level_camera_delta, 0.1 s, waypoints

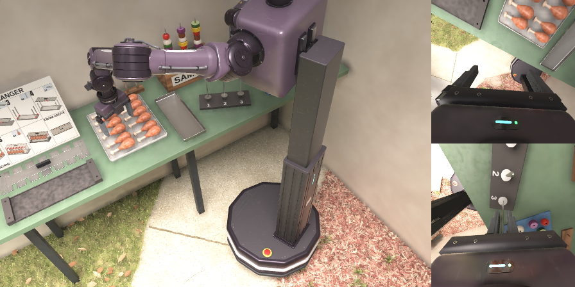R 41 1090 1351, 0 100 0, -29 0 96, 14. L -422 953 940, 0 100 0, 60 0 80, 110. Base. Camera 1245, -5 76 65, 100 7 0

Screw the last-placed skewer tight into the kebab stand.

R501500500500422500501 L500500500500500500500 B500501501
